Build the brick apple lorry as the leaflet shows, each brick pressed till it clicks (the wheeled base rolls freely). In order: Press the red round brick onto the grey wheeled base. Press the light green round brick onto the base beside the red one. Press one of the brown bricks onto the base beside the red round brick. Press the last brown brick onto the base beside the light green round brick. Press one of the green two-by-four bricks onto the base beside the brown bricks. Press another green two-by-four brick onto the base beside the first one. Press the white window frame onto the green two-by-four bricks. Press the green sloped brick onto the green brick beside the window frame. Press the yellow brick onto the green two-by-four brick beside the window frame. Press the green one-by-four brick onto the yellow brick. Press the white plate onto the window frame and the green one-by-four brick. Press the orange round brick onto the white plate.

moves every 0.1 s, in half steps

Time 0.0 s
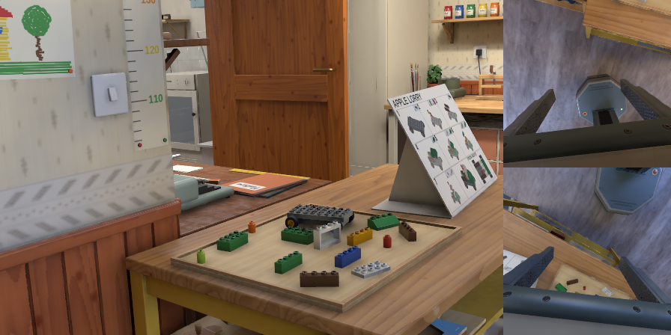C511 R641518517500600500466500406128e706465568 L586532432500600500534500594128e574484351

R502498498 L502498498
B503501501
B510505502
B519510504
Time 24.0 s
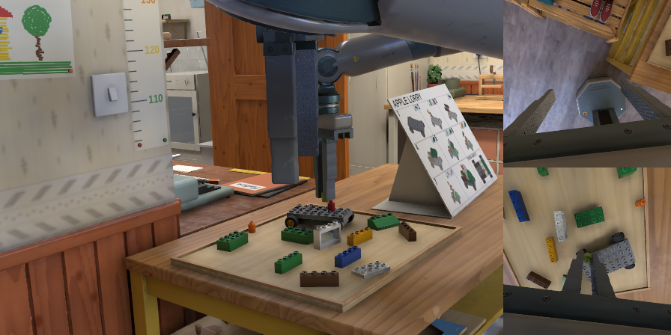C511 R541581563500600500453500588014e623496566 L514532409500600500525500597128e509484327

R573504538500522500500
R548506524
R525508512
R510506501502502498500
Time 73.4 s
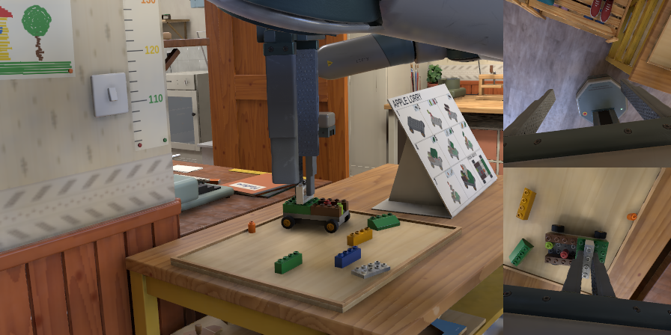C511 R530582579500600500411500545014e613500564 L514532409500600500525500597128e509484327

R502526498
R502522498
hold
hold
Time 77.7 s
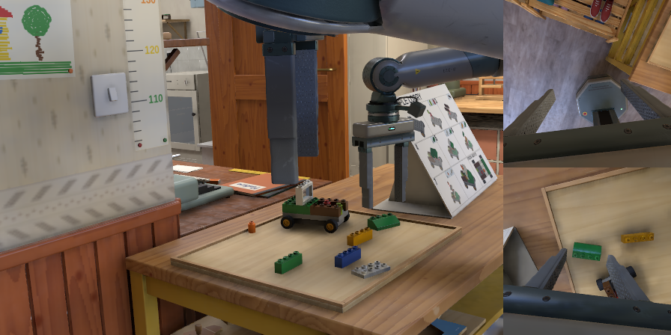C511 R570587568500600500413500451078e655509568 L513532409500600500525500597128e509484327

R502544498
R500544498
R500536498
R502526498
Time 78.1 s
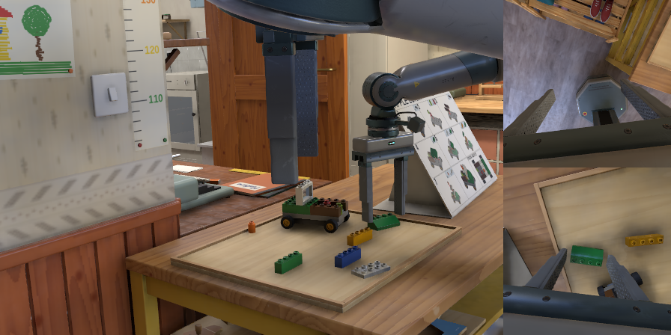C511 R570595568500600500413500451078e654510568 L513532409500600500525500597128e509484327

R502514498
R502506498
hold
hold
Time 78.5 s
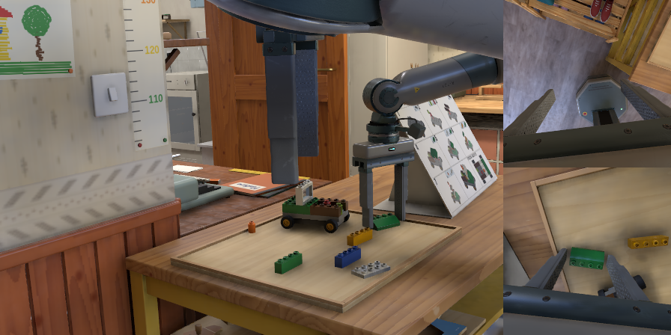C511 R570598568500600500413500451078e653510568 L513532409500600500525500597128e509484327

R500498498500500500472
hold
hold
hold
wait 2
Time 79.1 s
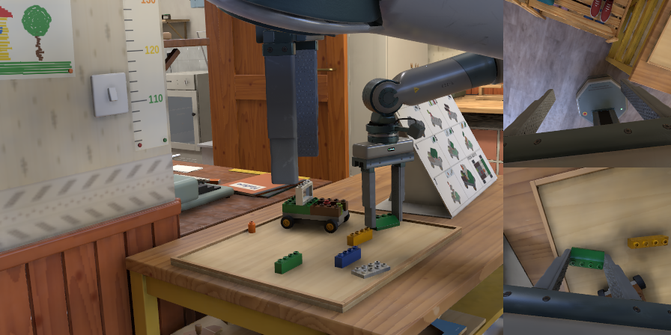C511 R570598568500600500413500451062e653510568 L513532409500600500525500597128e509484327

R502484498500504500500
R502470498500510500500
R500458498500520500500
R500456498500532500500
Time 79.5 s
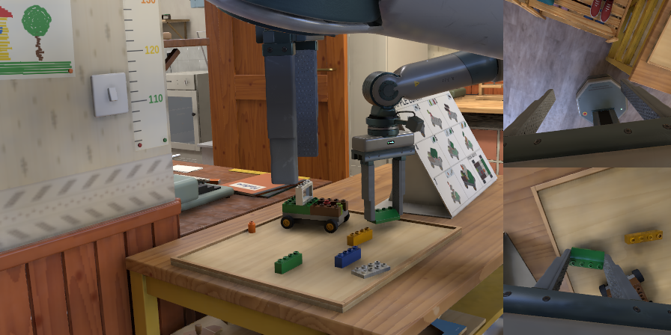C511 R570593568500600500409500458062e654510568 L513532409500600500525500597128e509484327

R498456498500540500500
R496456500500546500500
R496456500500548500500
R494456500502548500500
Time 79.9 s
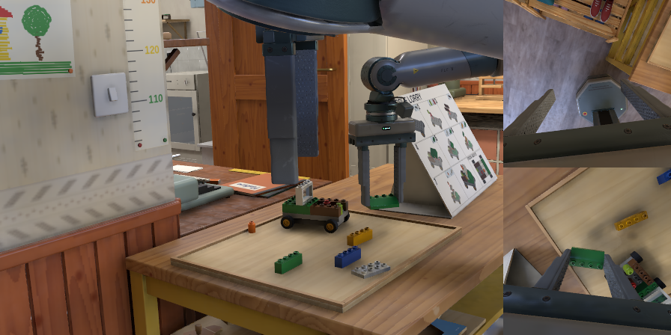C511 R570587569500600499402500481062e654509568 L513532409500600500525500597128e509484327

R492456501502548500500
R490456501500548500500
R488456501500548500500
R484458503500546500500e478482502 Le500502502
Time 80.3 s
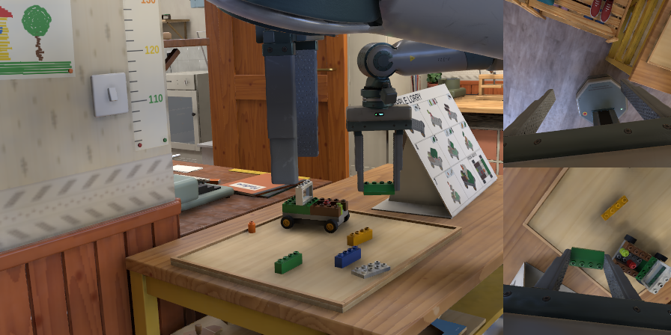C511 R567578569500600500401500514062e653508568 L513532409500600500525500597128e509484327

R480460504500546500500
R478460506500548500500
R474464506500548500500
R472470506502548500500
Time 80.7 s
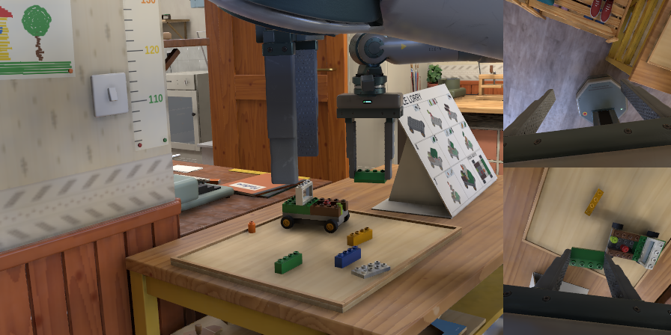C511 R563572571500600499409500541062e649505568 L513532409500600500525500597128e509484327

R469474508502548500500
R467478509500548500500
R463482509500546500500
R461488509500546500500
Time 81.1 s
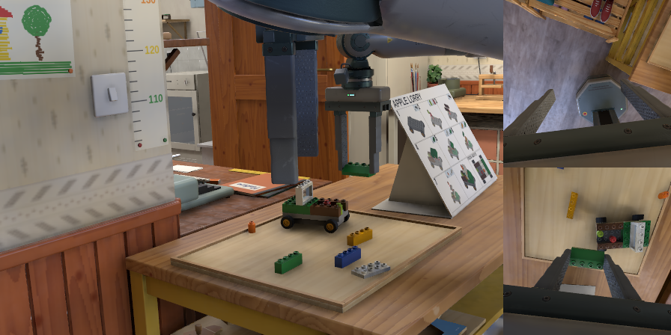C511 R557569573500600499424501566062e643502568 L513532409500600500525500597128e509484327

R461492511502548502500
R461496511502548502500
R461496509502548502500
R461496509500546500500e452484496
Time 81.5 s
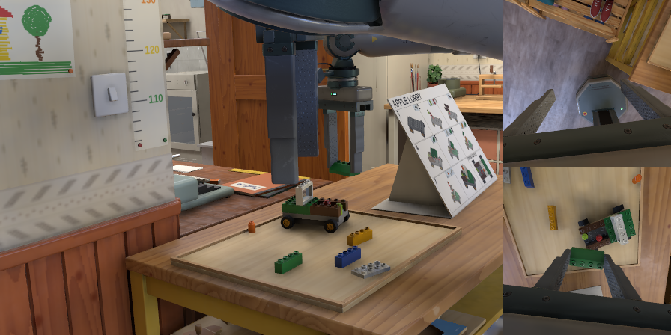C511 R550569575500600500447500585062e636500568 L513532409500600500525500597128e509484327

R461496509500546500500e449478494
R461496509500546500500e451484494
R461498511502548502500e451488494
R461498511502548502500
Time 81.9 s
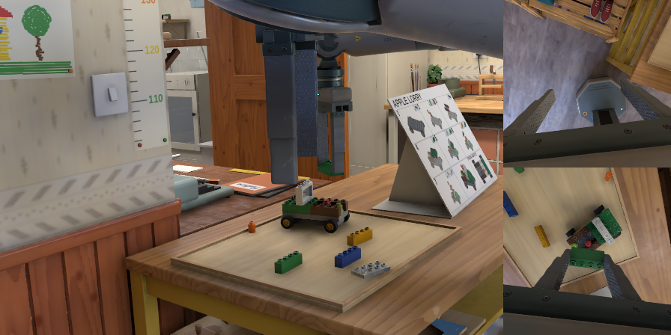C511 R543569577500600500473500596062e628497567 L513532409500600500525500597128e509483327

R459498511502548502500
R461496509500548500500
R461498509500548500500
R461498509500546500500
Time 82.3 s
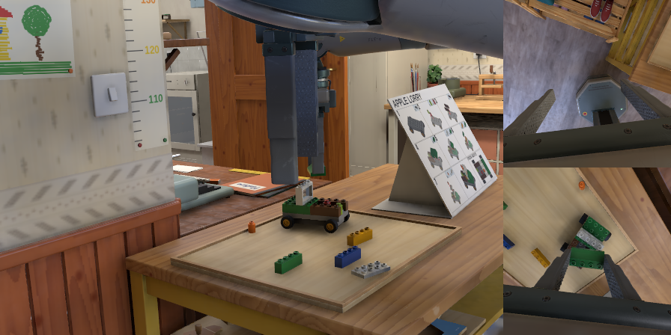C511 R535569579500600500502500600062e620496565 L513532409500600500525500597128e509483327

R461500509502546502500
R461500509502546502500
R463502511502546502500
R465504509500542500500
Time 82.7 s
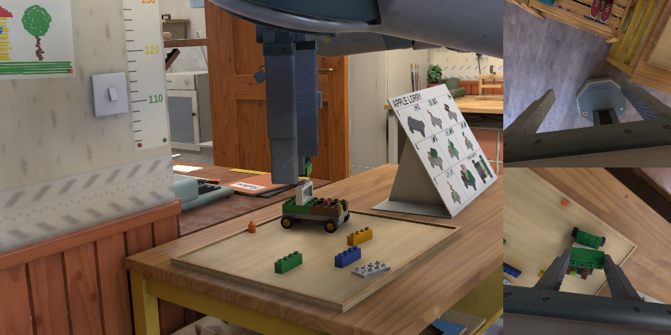C511 R529569581500600500527500596062e613495564 L513532409500600500525500597128e509483327

R471508508500536500500
R476510504500526500500
R484510503502516502500
R492510501
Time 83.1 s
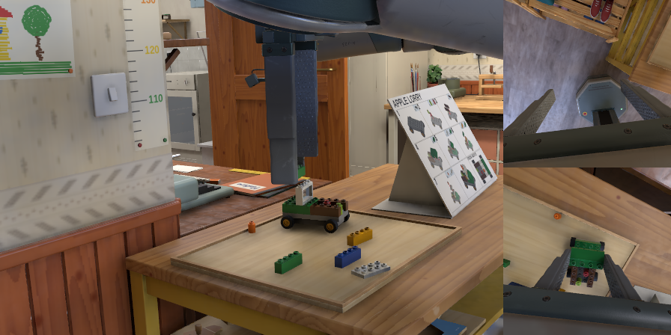C511 R524572582500600500544500590062e607496562 L513532409500600500525500597128e509483327

R500508498500502500500
hold
R502498498
Re490492495
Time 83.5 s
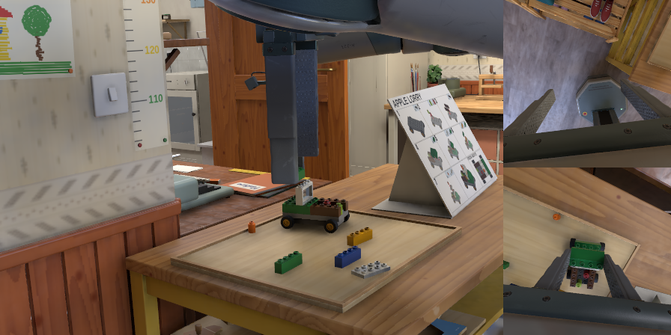C511 R524573582500600500544500590062e607497562 L513532409500600500525500597128e509483327

hold
hold
hold
R502508496
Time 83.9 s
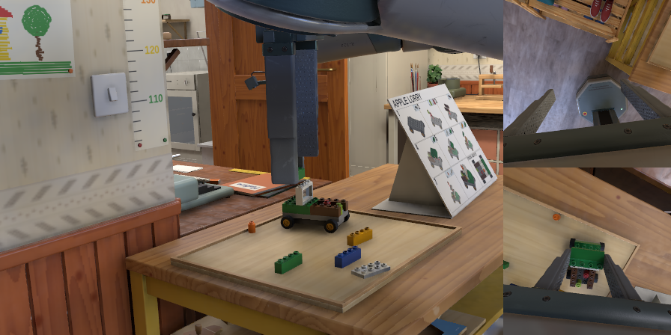C511 R524573583500600500544500590062e606495561 L513532409500600500525500597128e509484327

R502522496
R502534496
R502540498
R502536498
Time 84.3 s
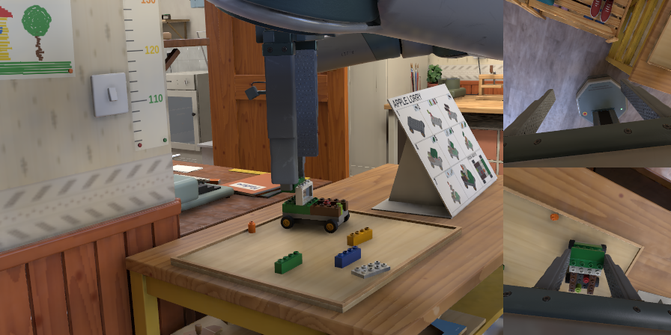C511 R524579582500600500544500590062e606497562 L513532409500600500525500597128e509484327

R504528498
R504518496
R504510496
R502504498
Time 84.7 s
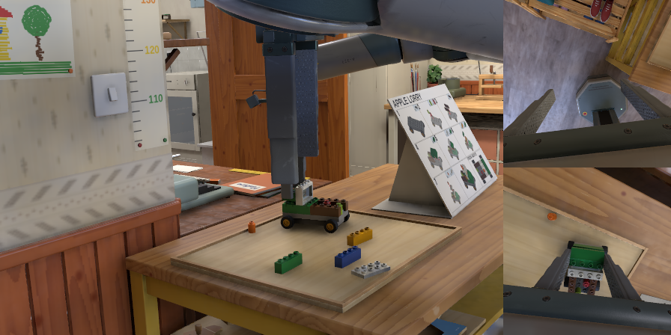C511 R524583582500600500544500590062e606499562 L513532409500600500525500597128e509484327

R502500498
hold
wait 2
R502500498
R502504498500502500500
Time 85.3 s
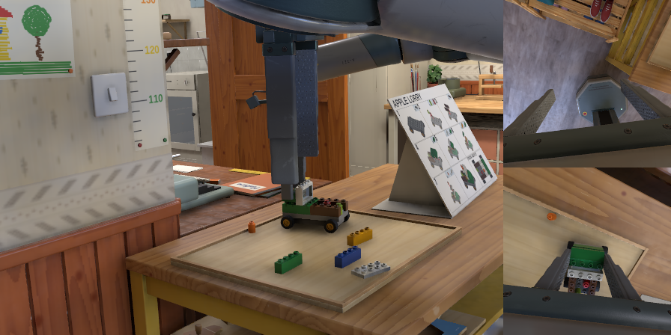C511 R524583582500600500544500590062e606500562 L513532409500600500525500597128e509484327

R502510498
R502514498
R502522498
R502530498
